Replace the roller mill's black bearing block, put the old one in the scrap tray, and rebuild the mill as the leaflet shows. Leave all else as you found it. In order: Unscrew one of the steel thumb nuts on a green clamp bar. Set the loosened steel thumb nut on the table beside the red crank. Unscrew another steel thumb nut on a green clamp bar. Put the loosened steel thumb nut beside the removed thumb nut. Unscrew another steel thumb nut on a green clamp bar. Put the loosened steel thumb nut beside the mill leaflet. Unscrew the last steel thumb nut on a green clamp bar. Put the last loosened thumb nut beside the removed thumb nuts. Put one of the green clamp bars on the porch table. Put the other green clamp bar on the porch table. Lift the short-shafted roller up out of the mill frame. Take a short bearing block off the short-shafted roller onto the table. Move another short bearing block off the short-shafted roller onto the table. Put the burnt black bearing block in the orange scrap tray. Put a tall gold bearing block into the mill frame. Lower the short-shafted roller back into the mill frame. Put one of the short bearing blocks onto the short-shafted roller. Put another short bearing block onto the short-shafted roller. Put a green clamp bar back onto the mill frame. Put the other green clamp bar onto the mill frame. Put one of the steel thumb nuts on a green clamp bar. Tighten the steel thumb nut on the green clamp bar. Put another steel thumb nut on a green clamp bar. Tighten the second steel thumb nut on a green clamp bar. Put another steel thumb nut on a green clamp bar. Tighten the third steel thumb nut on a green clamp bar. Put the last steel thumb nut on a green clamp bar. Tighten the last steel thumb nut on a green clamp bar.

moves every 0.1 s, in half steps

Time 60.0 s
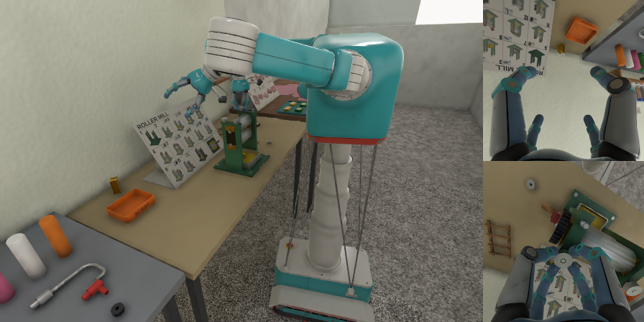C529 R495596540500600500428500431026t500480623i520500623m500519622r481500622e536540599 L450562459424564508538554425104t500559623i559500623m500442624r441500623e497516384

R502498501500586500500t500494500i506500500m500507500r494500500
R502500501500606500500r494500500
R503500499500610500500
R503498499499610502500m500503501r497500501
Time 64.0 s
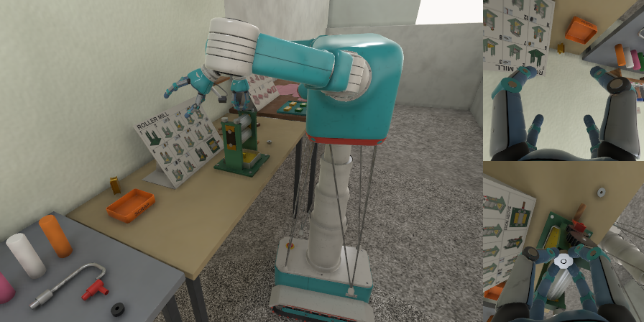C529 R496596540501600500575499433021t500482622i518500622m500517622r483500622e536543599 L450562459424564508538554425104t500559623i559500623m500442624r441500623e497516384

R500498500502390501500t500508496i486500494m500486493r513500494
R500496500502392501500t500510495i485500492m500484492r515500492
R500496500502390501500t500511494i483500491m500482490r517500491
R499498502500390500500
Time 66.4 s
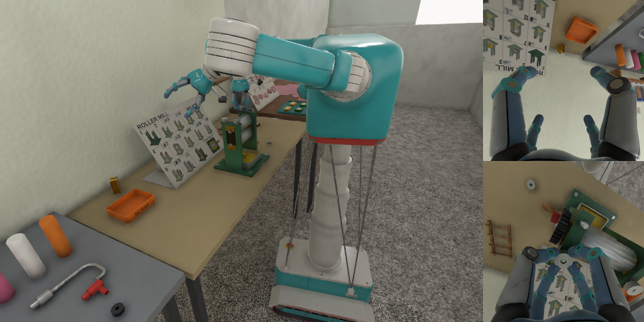C529 R495595540500600500429500429023t500481622i519500623m500518623r483500623e536540599 L450562459424564508538554425104t500559623i559500623m500442624r441500623e497516384

Rt500498500i502500500m500502500r498500500
R502498501500510500500t500497500i503500500m500503500r497500500
R502498501500548500500t500496500i504500500m500504500r496500500
R502498501500586500500t500495500i506500500m500506500r493500500
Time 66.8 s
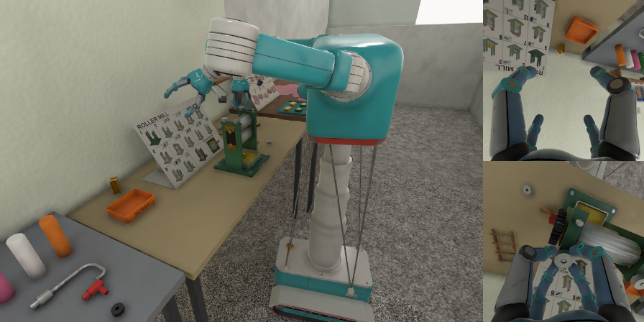C529 R495595540500600500415500447030t500477623i522500623m500521623r479500623e536540599 L450562459424564508538554425104t500559623i559500623m500442624r441500623e497516384

R501498498500604500500t500495500m500506500
R501498498498610499500
R503498499497610501500
R502500501499610502500
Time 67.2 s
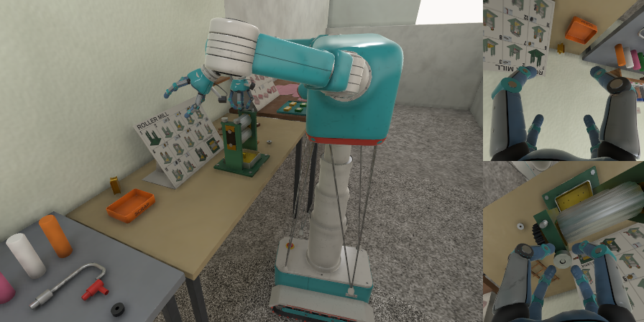C529 R495595540500600500403500524039t500473623i526500623m500526623r474500623e536541599 L450562459424564508538554425104t500559623i559500623m500442624r441500623e497516384

R502498501500608500500
R502498501500608500500
R503498499499610502500
R503498499497610501500
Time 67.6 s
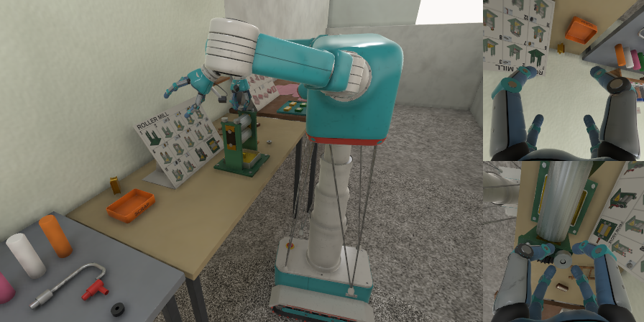C529 R495595540500600500450500587039t500473623i526500623m500526623r474500623e536541599 L450562459424564508538554425104t500559623i559500623m500442624r441500623e497516384

R503498499497608501500
R502498501500610500500
R502498501500610500500
R500498500499610502500
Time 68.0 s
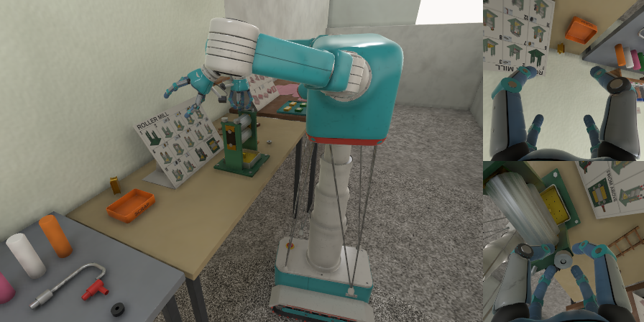C529 R495595540500600500529500596039t500473623i526500623m500526623r474500623e536541599 L450562459424564508538554425104t500559623i559500623m500442624r441500623e497516384

R502500501499608502500
R503498499497610501500
R503498499498608499500
R503498499500610500500
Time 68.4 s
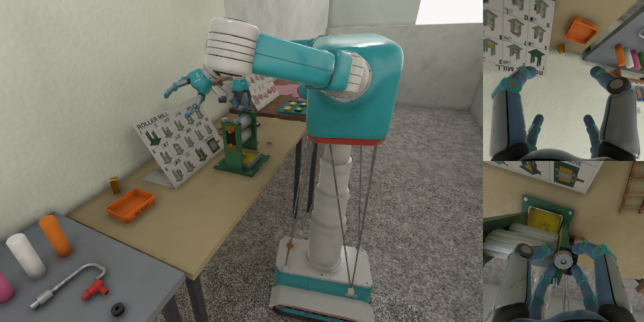C529 R495595540500600500589500545039t500473623i526500623m500526623r474500623e536542599 L450562459424564508538554425104t500559623i559500623m500442624r441500623e497516384

R503498499500610500500
R502498501499610502500e500494500
R502500501499608502500
R501498498498608499500
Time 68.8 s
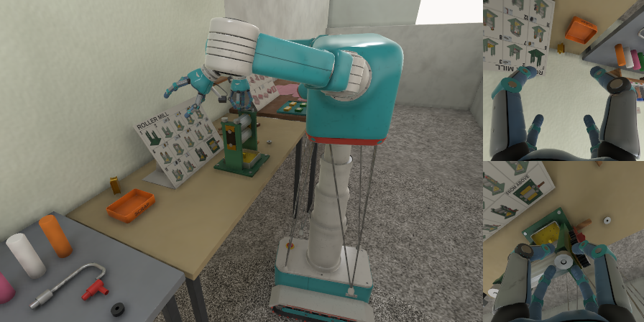C529 R495595540500600500594500466039t500473623i526500623m500526623r474500623e536541599 L450562459424564508538554425104t500559623i559500623m500442624r441500623e497516384

R501498498498610499500
R502498501500610500500
R502498501499608502500
R503498499499608502500t500503500i497500500m500497500r503500500
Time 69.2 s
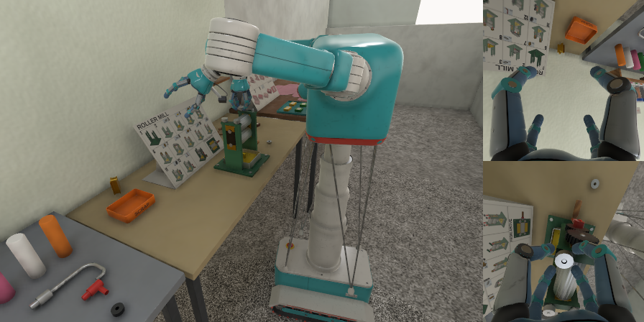C529 R495595540500600500541500409039t500473623i526500623m500526623r474500623e536542599 L450562459424564508538554425104t500559623i559500623m500442624r441500623e497516384

R503498499498610499500t500501500i497500499m500496499r503500499
R503498499498602499500t500505498i491500497m500491497r509500497
R502498501500566500500t500503501i496500501m500496501r504500501
R502498501500528500500m500498501
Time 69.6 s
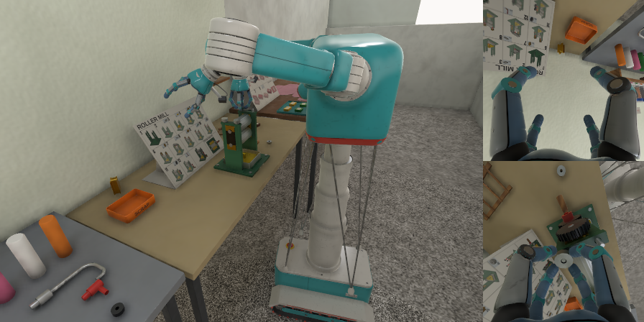C529 R495595540500600500484500401029t500477622i521500621m500520622r480500621e536542599 L450562459424564508538554425104t500559623i559500623m500442624r441500623e497516384

Rt500502502i504500502m500498502r501500502
Rt500505500m500496500r504500500
Rt500503499i496500499m500497499r503500499
Rt500507497i487500496m500490496r510500496
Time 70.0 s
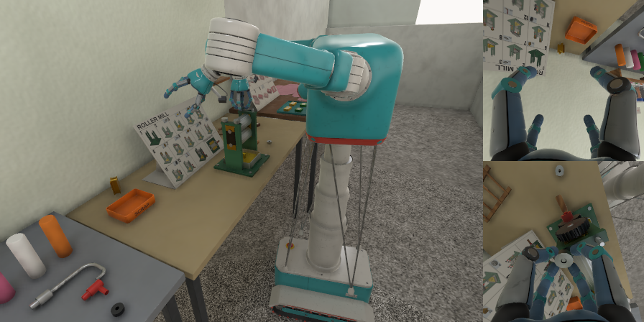C529 R495595540500600500481500402025t500480623i521500623m500519623r481500623e536542599 L450562459424564508538554425104t500559623i559500623m500442624r441500623e497516384

R503500499500492500500t500510495i481500492m500484492r515500492
R503498499502456501500t500509496i486500494m500486493r514500494
R502498501502414501500t500508496r512500494
R502498501502394501500i488500495m500488494
